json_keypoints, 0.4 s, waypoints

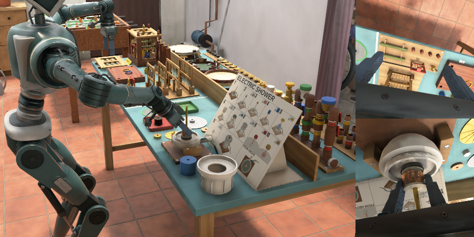R 476 -377 92, 65 -2 -76, 3 100 0, 37. L 359 294 253, 0 0 -100, 0 100 0, 110. Base. Camera -124 -1718 791, 35 84 -41, 92 -39 0
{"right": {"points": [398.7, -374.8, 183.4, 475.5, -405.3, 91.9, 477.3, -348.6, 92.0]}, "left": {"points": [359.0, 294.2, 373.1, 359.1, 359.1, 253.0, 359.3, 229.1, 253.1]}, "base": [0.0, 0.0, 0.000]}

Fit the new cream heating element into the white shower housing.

{"right": {"points": [399.4, -375.1, 173.1, 475.6, -400.5, 80.9, 477.0, -353.7, 81.1]}, "left": {"points": [359.7, 293.4, 373.3, 359.8, 358.4, 253.3, 359.9, 228.4, 253.3]}}
